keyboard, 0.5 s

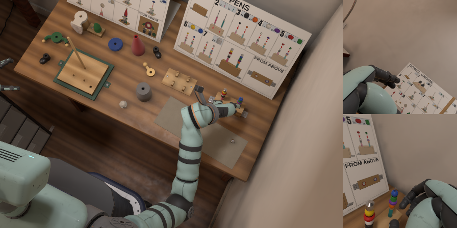R 175 1237 418, 9 83 54, 99 -1 -15, 12, tips 15 22 91, 14 57 92, 5 36 62. L -519 1158 489, 94 1 34, 34 9 -94, 81, tips 13 10 103, 18 -89 104, 3 -89 105. Base. Camera 1368, -1 96 29, 100 1 0

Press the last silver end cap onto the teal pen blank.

R> d18 f65 s93 i1 e11
